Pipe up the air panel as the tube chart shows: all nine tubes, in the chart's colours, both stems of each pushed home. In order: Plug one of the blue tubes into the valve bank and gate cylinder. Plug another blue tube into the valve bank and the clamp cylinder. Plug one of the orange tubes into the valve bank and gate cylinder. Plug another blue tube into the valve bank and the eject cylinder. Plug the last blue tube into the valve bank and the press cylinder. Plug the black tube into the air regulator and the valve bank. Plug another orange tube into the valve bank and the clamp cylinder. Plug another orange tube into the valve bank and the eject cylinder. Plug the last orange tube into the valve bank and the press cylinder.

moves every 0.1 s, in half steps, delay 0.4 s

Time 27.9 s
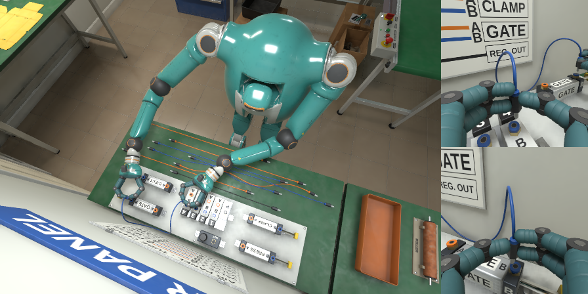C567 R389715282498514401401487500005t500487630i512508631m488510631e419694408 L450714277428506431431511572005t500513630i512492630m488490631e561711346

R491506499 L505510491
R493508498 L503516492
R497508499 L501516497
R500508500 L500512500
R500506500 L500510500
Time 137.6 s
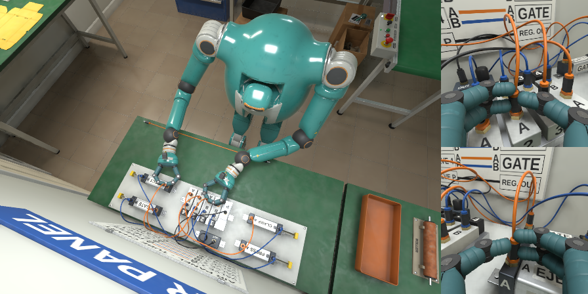C567 R426721297497508400401487502004t500488630i512508631m488511631e443717428 L474721279435511425426516566005t500512630i512492630m488489631e582720349

R500486545511498506500 L530486533505508490500i500500501e548496475
R500472554519494510500 L537472539507510484500e558488462
R497464557529492512500 L539466540507514480500i500501500m500501500
R490460556531492514500 L536462537506516478500
R485470555533492513500 L537472535506514476500
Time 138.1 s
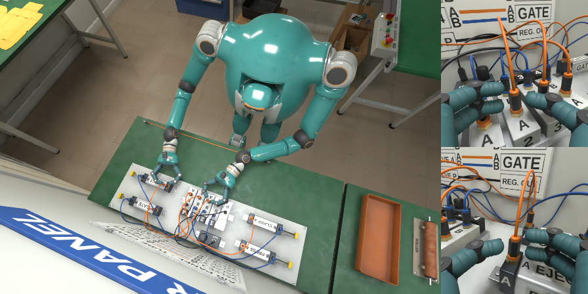C567 R426720300498511401401486501023t500479629i512520631m488519630e445718432 L476720282434514426428517567023t500521630i512480631m488480631e587719346

R478480554535490512500 L538480532506514476500
R474486553535490512500 L540486530508514477500e538466455
R472490554534490510500 L540492530509514475500e534462456
R469492557534488510500 L542492531509514473500e531462458
R468492560532486511500 L544492530507514474500e528460461
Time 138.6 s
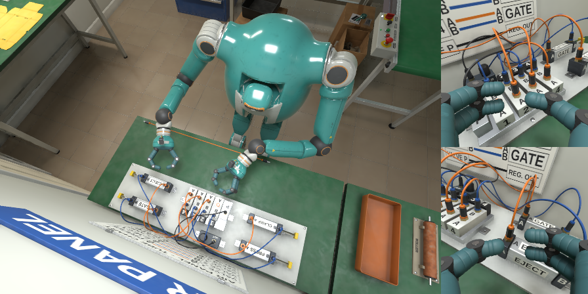C567 R424711316502537407404475488022t500480630i512519630m488519630e436711440 L487712293430531436441525577023t500520630i512481631m488481631e601713334

R468494562532486511500 L545494532508514471500
R466492563530484512500 L545492532508516471500
R465496565530482512500 L547496531509516468500
R465500565530482512500 L547500531509516468500
R466504563529482512500 L543502533509516468500
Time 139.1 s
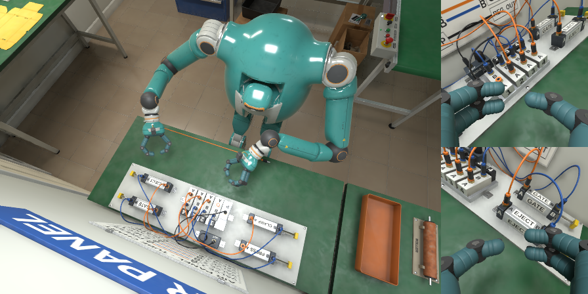C567 R416709332505565424409471470022t500480630i512519630m488519630e420693448 L499710301432552448458531585022t500520630i512481631m488481631e609702324

R466512563526480511500 L542512531510516466500
R468518562523480510500 L540518530510516466500e501466474
R471524558523482510500 L540524530509516468500e498472479
R472526556524482512500 L540526530509514468500e498478484
R472530556524480512500 L539528528511514468500e493484488
